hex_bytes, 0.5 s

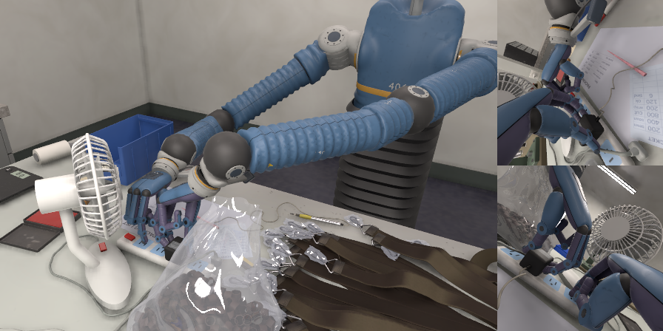R -217 516 653, -11 82 -56, -40 -55 -74, 0, tips 22 47 90, 15 43 143, 6 35 80, -9 31 71. L -134 499 606, -11 96 -26, 86 -4 -50, 41, tips 13 -10 145, 23 -67 142, 5 -66 142, -9 -36 58. Camera 1300, 1 46 89, 100 -2 0

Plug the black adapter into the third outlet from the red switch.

7F4802811800800800FFF8008008008027F47FB8008008008008008007A67FE6F7800800801C6E800800800800800800800800800800800800
